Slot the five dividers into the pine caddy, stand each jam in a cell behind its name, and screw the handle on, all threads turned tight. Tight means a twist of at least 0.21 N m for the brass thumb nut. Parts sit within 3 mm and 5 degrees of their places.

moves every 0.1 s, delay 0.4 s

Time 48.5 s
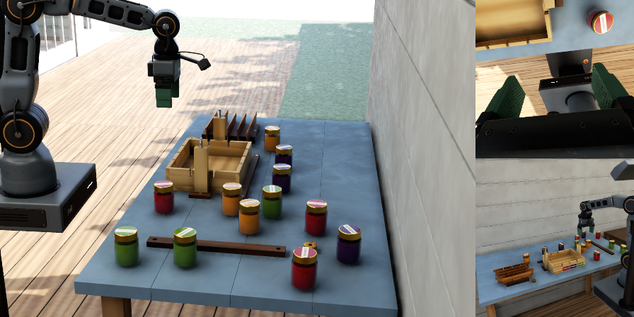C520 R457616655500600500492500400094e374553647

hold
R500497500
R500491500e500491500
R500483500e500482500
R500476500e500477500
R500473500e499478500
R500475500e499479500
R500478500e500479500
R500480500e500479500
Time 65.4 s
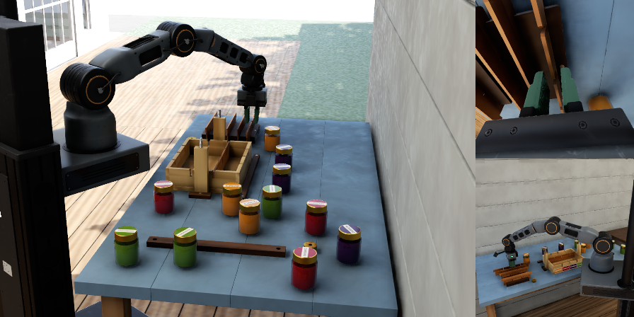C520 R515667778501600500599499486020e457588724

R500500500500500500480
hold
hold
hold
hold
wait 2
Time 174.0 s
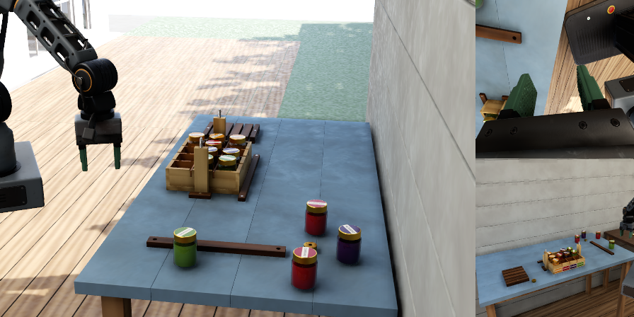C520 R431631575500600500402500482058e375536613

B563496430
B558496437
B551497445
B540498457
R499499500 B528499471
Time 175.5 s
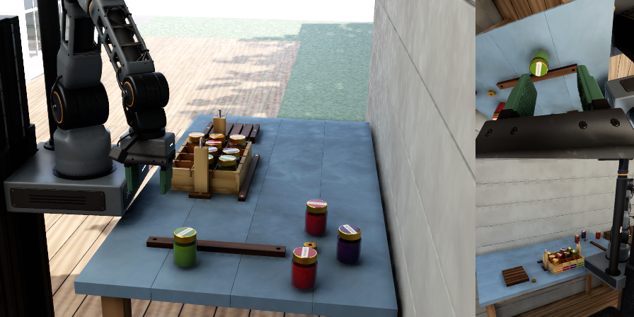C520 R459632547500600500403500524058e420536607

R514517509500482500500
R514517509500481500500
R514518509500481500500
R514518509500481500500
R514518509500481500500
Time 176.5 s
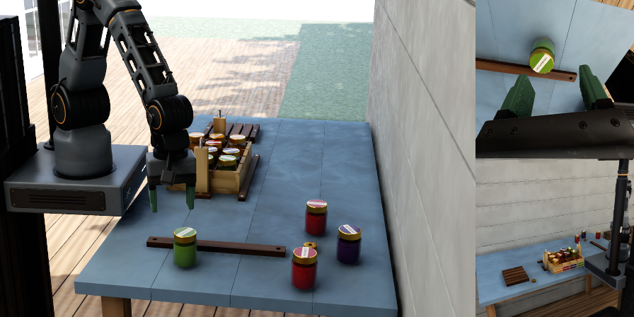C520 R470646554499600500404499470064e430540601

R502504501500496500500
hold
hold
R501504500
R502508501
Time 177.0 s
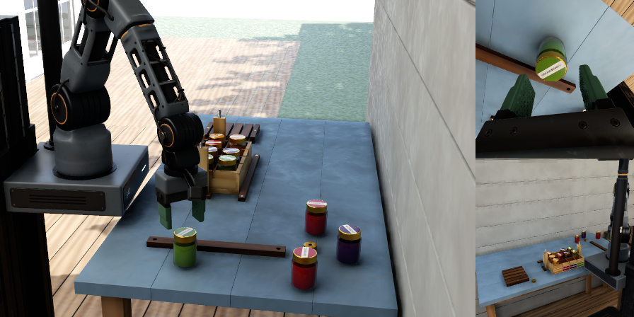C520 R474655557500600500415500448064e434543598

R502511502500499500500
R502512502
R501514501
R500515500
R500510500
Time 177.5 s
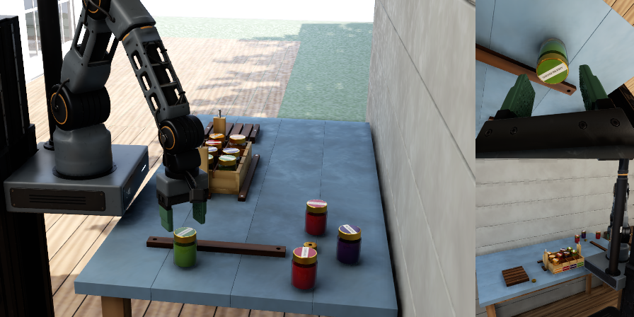C520 R474657557500600500415500447064e436544597

R500504500
hold
R500500500500500500476
hold
hold
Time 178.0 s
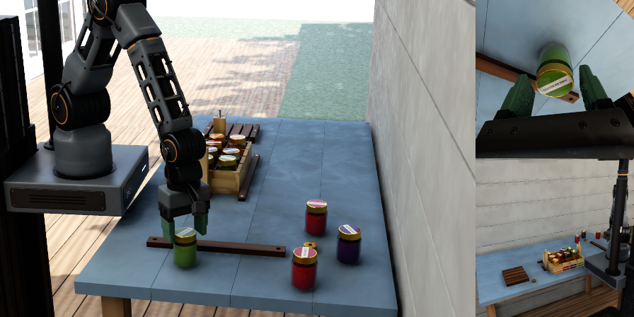C520 R475663557500600500416500446064e439546594

hold
hold
hold
hold
hold
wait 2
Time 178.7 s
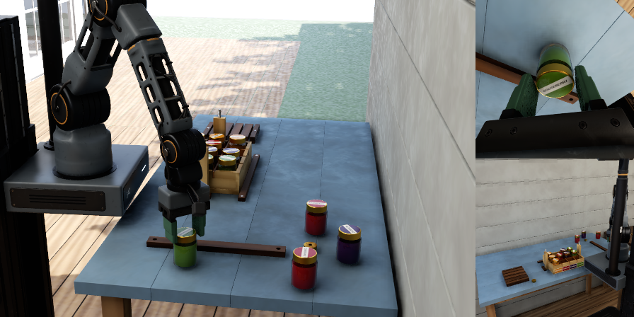C520 R475663557500600500416500446048e439546594

R500490503500499500500
R499479508500497500500
R498472523500494500500
R496471538500491500500
R495472547500490500500
R494473551501489500500
R495475552501489500500
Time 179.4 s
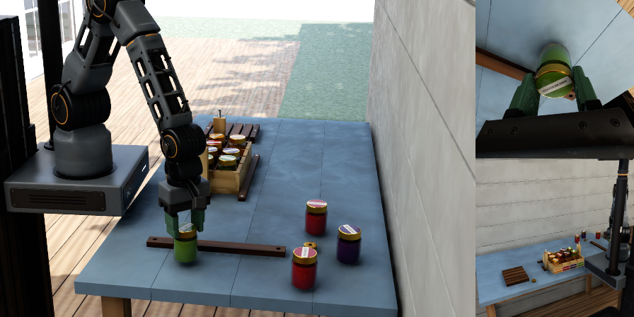C520 R475658560500600500417500444048e435542600

R495476553501488500500
R494477553501488500500
R494477553501488500500
R495477553500489501500
R495478553500489501500
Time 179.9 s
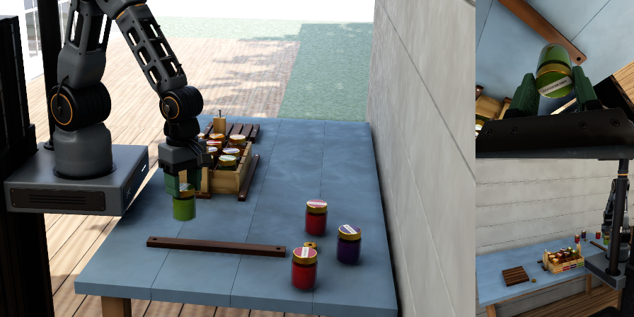C520 R472644585500600499429500430048e420534619

R495479554501489500500
R495479554501488500500
R494480554501488500500
R495481554501489500500
R494484556501489500500
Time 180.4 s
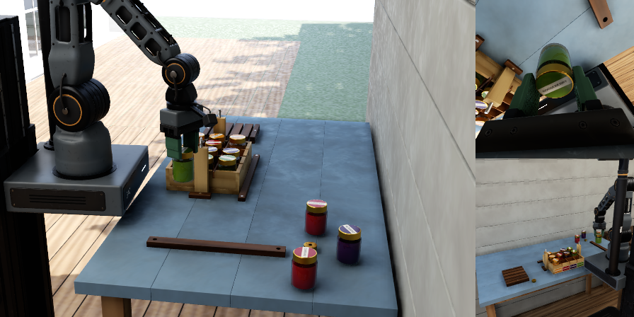C520 R469632612500600499445499416048e402532628

R495488557501489500500
R495495557501488500500
R494503556501488501500
R495517549501489501500
R496530539501490500500
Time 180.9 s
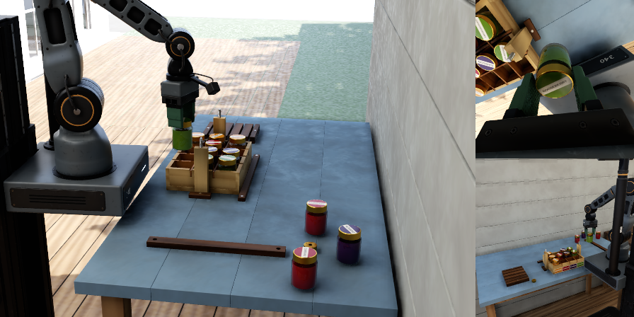C520 R466623640500600499463499407048e395533623

R498533524501491500500
R499528511501493500500
R500516503
hold
R500500500
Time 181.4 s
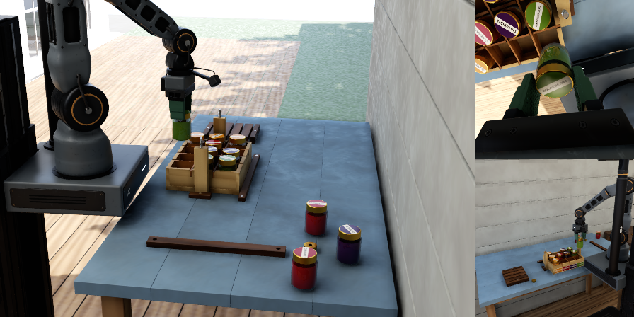C520 R464631665500600500482500402048e408532628

hold
R500500500
R501504500
R501509500
R501515500
R500520500
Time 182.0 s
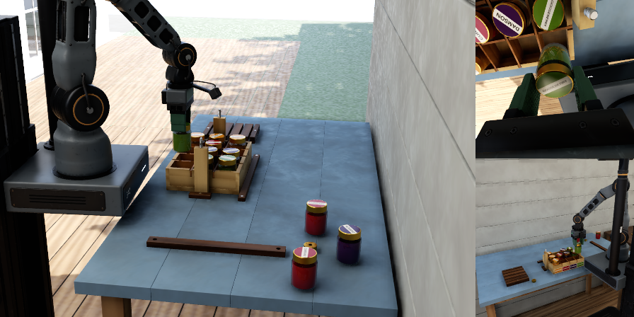C520 R464637666500600500487500401048e411532630

R500527499
R500531499
R500531500
R500527500
R499520500
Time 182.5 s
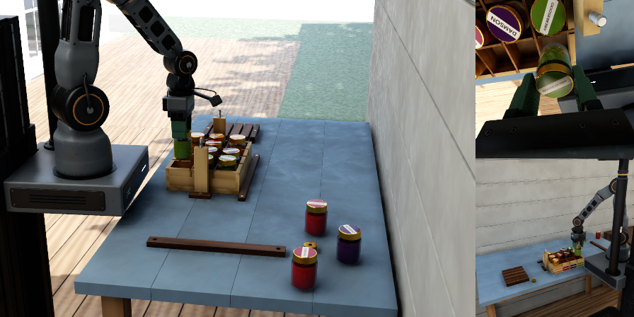C520 R465644666500600500487500401048e418533634

R499514499500500500510
R500507499
hold
hold
hold
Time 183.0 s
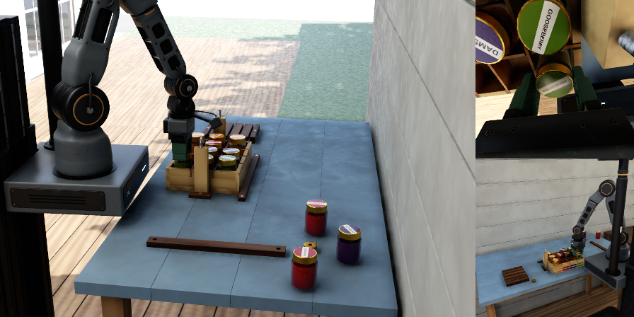C520 R465659666500600500487500401048e429537642

hold
hold
hold
R500489501
R500477500500500500506
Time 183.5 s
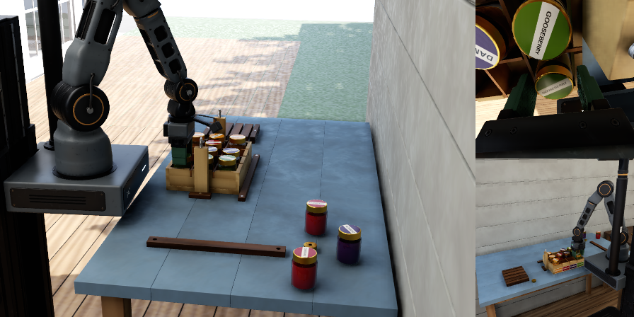C520 R465660666500600500487500401058e430537642

R502465499500499500500
R505457496500497500500
R511453491500496500500
R518453485500496500500
R528461478499496500500
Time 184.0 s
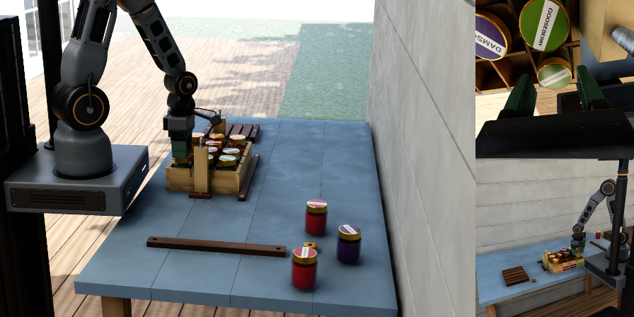C520 R465651666500600500487500401058e423534637

R535471472499496500500
R540483468500496501500
R543493465500495500500
R544501464499495500500
R543507464499496500500
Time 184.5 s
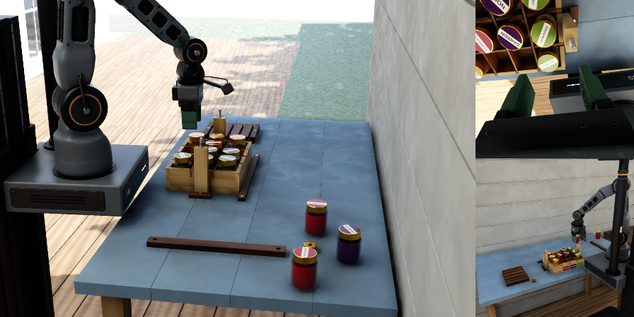C520 R476630657500600500494500400064e412532629

R543511465499496500500
R543515465500496499500
R542516465500496499500
R542517465499496499500
R542518465499495499500
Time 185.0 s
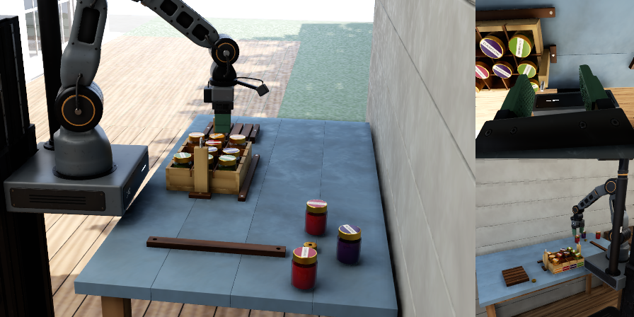C520 R497630639499600500502500400064e427535629

R543519465500495499500
R543519465500496500500
R542518466499496500500
R541519466499496499500
R541520466500496499500
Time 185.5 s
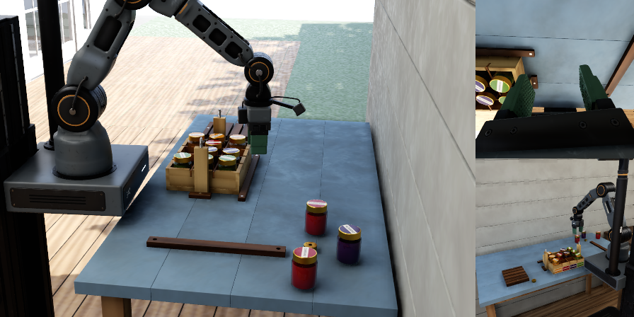C520 R519638621500600500510500401064e448544624

R540521466500496499500
R538521469500496499500
R529520476500497499500
R520517483500498500500
R510511491
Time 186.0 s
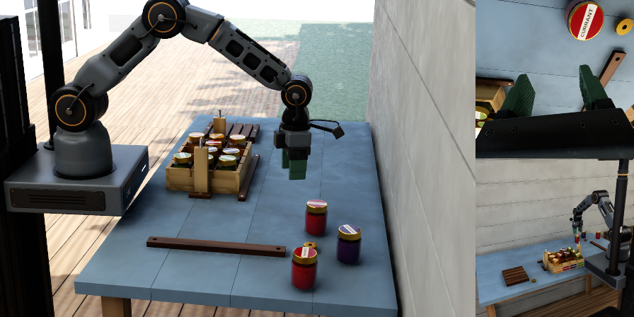C520 R540648604500600500517500402064e466560616

R504505497
hold
hold
R500505500
R500509500
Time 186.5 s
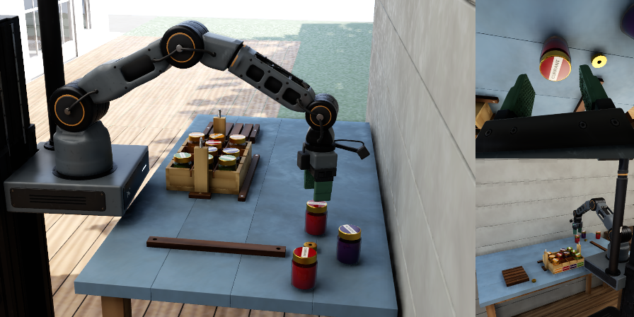C520 R549654596499600500521500402064e473571612

R500512500
R501513499500500499500
R500515500
R500515500
R500510500
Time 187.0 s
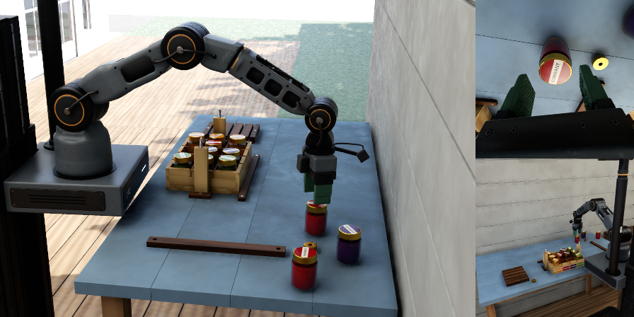C520 R549657596500600500521500402064e474573612

hold
hold
R500500500500500500476
hold
hold
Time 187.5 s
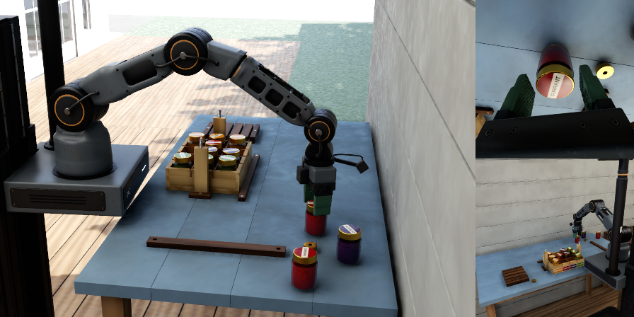C520 R549663596500600500521500402064e475575611

hold
hold
hold
hold
hold
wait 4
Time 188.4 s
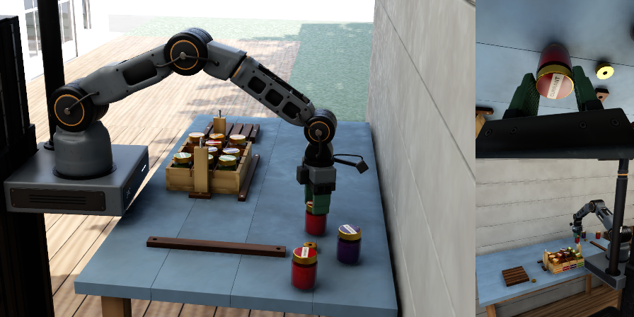C520 R549663596500600500521500402048e475575611

R498490503499499500500
R495480508499498500500
R489474522500497500500
R482475536500495500500
R477478545500494500500
R475480548500494500500
R475483548501494501500
R474484550501493501500
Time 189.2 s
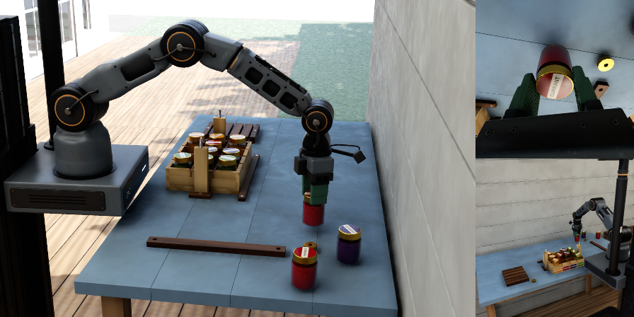C520 R546656602500600500524500403048e471566616

R474485550500493500500
R475485549500494500500
R475485549500494501500
R475485550500494501500
R474486550500494500500
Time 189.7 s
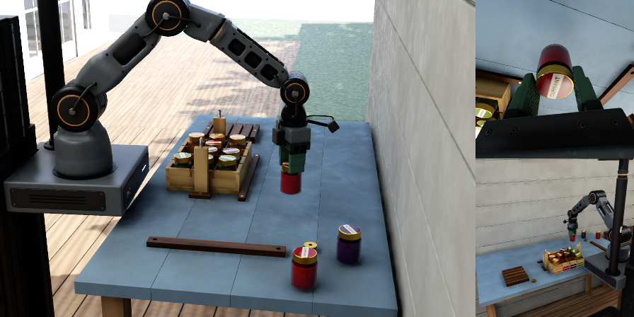C520 R533647627501600500535500406048e459552628

R474486550501494500500
R474487549501493500500
R475488550500493501500
R475489550500494501500
R474491551500494500500
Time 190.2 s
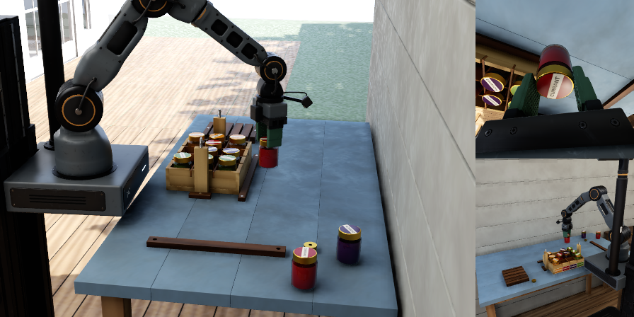C520 R520639653501600499545499411048e449545637

R474495549501494500500
R476499547501494500500
R482505536500495500500
R488511524500496500500
R495509511
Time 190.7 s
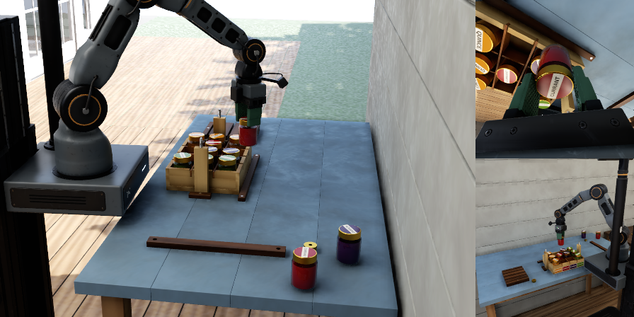C520 R506634679501600499555499416048e441542646

hold
hold
hold
hold
R500504500
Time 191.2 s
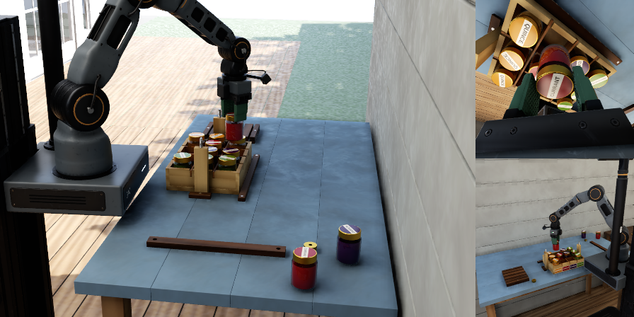C520 R500638692501600500560499420048e441544651

R501509500500500501500
R501515499
R501519499
R500526500
R499531500
R499531500
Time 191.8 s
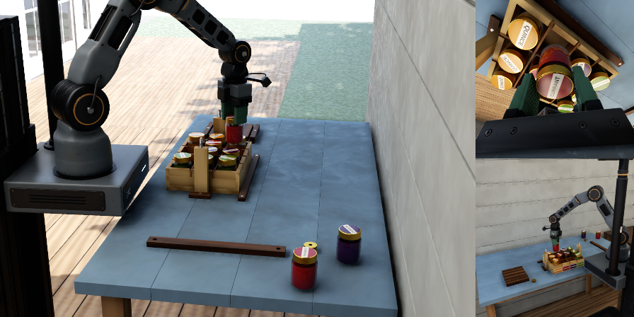C520 R500641692500600500560500420048e443545652

R499527499
R500520499
R500513500500500500510
R500506500
hold
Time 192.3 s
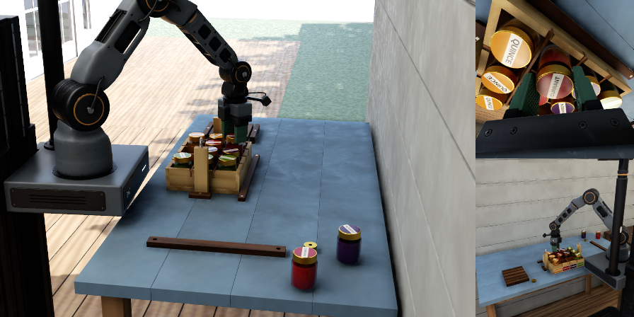C520 R500656692500600500560500420048e449551656

hold
hold
hold
hold
hold
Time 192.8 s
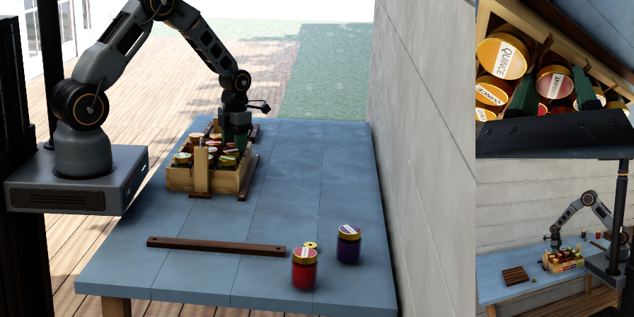C520 R500659692500600500560500420053e450552657

R500489500
R501479496500500500506
R505478479500502500500
R509485461500503500500
R512491449500504500500
R513494445500505500500
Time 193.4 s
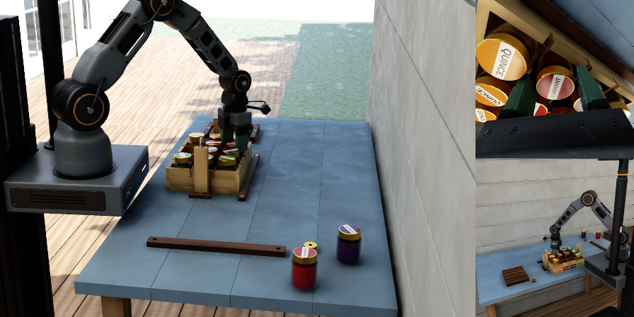C520 R500657692500600500560500420058e448550655

R514496443500505500500
R514497443500504500500
R513498444499504500500
R513499444499505500500
R514500443499505500500
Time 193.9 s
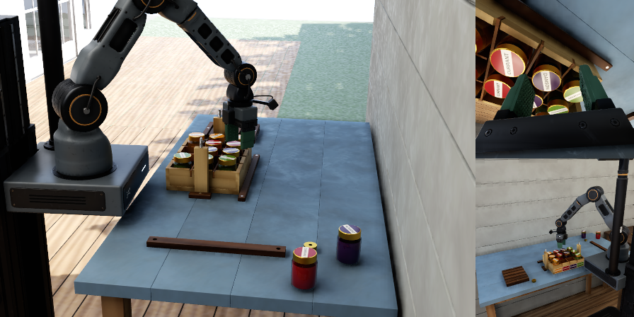C520 R505651670500600500555500417064e447545643

R514500443499504500500
R514500443499504500500
R514500443500505500500
R514500442500505500500
R514501443499504499500
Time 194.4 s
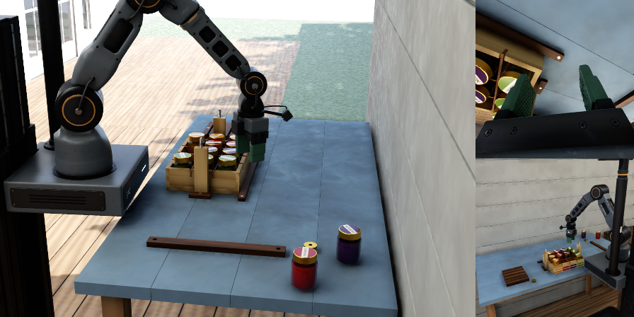C520 R512650641500600500548500412064e450545631

R513501443499504499500
R513501444499505500500
R514501443500505500500
R514501443500505500500
R514501443499504500500
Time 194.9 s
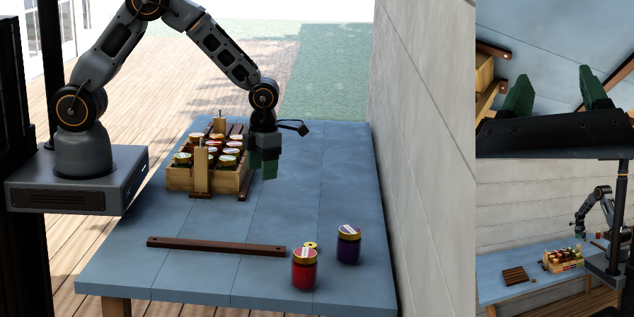C520 R519650611500600500541500409064e454548619

R514501443499504500500
R514502444499505500500
R514502444500505500500
R513503444500504500500
R513503444499504499500
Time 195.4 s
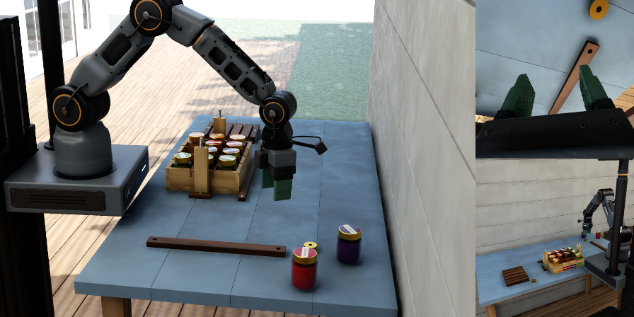C520 R525650581500600500534500406064e460556605

R513504445499505499500
R513505448499504500500
R511508457500503500500
R508508470500503500500
R504505485
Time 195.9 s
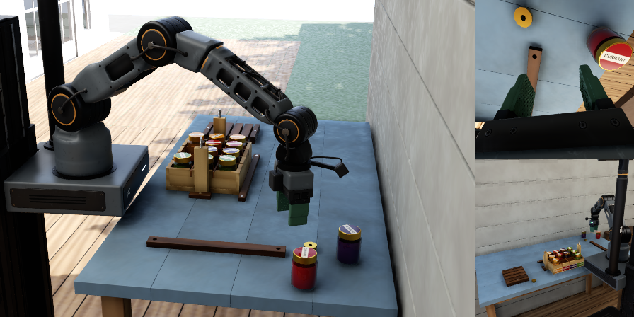C520 R532651552500600500526500403064e465572590

hold
R501500500499500499500
hold
hold
R500504500
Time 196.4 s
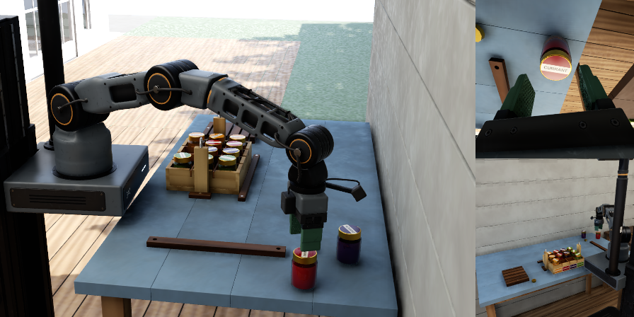C520 R536654536499600501521501402064e468588583

R501509500
R501512500
R501513501
R500515501
R500515500
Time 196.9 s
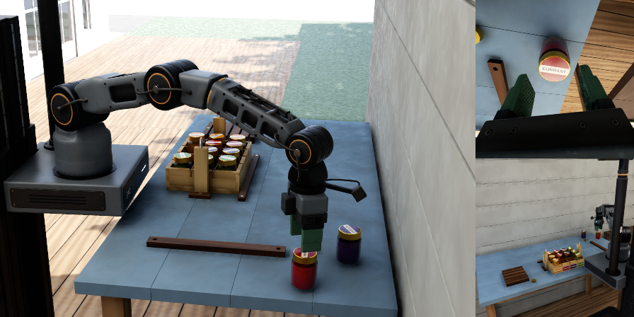C520 R536655536500600500521500402064e468588583

R500510500
hold
hold
R500500500500500500476
hold
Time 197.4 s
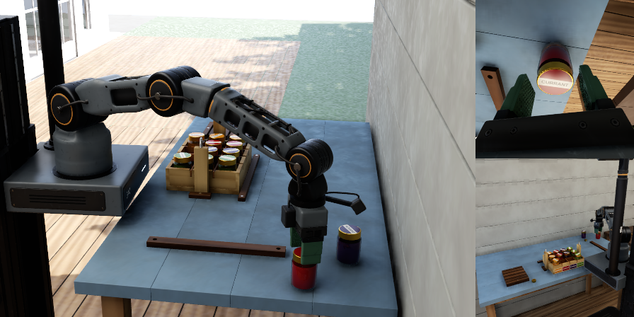C520 R537662536500600500521500402064e469592583

hold
hold
hold
hold
hold
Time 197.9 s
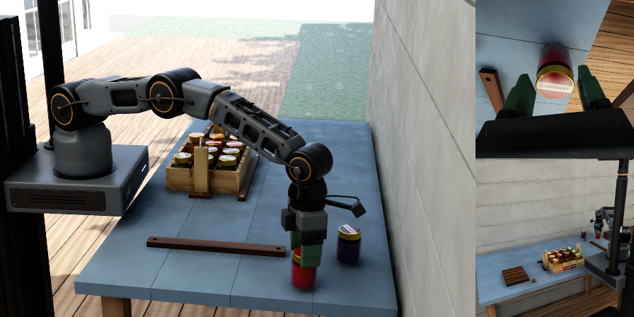C520 R536663536500600500521500402052e469592583

hold
R498490503
R496481508
R491474521500501500490
R485475536500502500500
R481476545500503500500
R479478548500503501500
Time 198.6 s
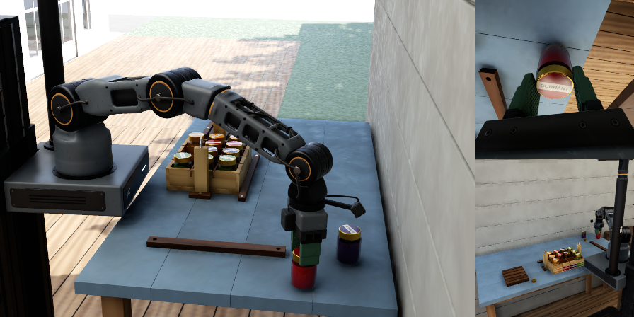C520 R536661537500600500521500402048e468587584

R479480548501503501500
R480481549501503500500
R480481549500503500500
R479481549500503501500
R479482549501503501500
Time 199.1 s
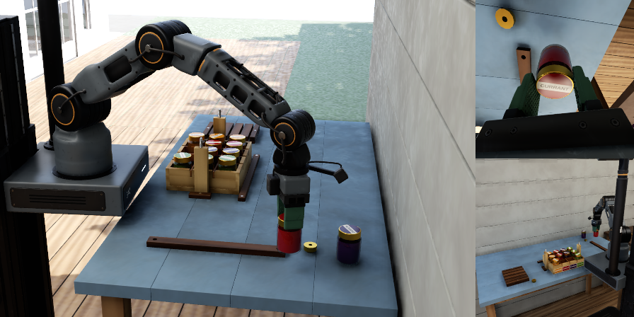C520 R528649557500600499517499401048e460561596

R479482549501503500500
R480483549500503500500
R480483550500503500500
R480483549501503501500
R480482549501503501500
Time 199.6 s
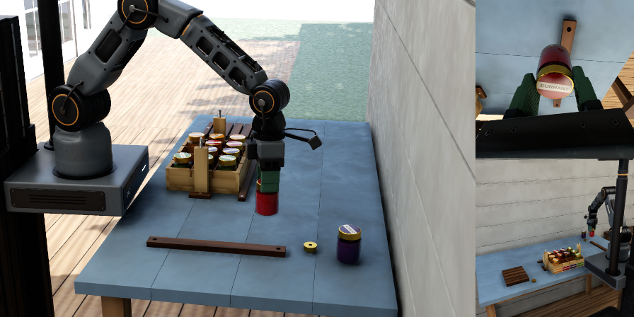C520 R517640582500600500511500401048e448546611

R480483549500503500500
R480483550500503500500
R479483550
R480483549501503501500
R480484550501503500500
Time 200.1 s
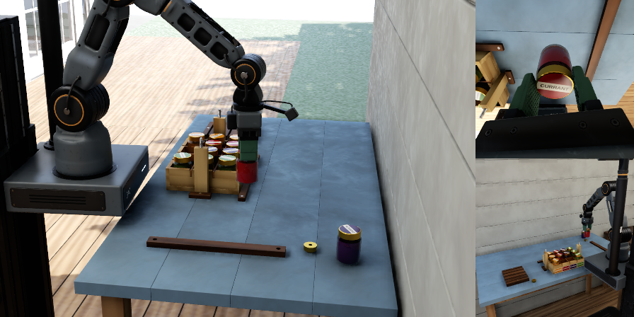C520 R506632608500600500506500400048e434537622

R480485550501503500500
R480486550500503500500
R480486550500503501500
R479488551501503501500
R479490552501503500500
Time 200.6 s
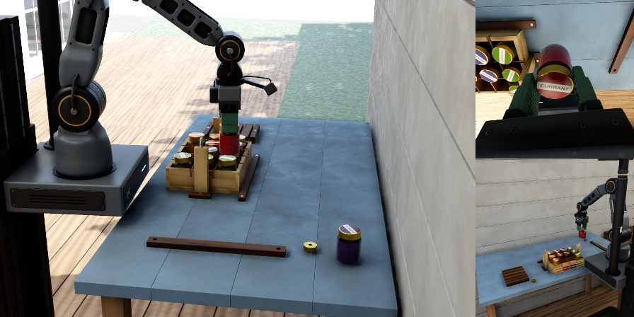C520 R495624634501600500501500400048e420533628

R479492552501503500500
R479494553500503500500
R479498552500503501500
R479503552501503501500
R480510551501503500500
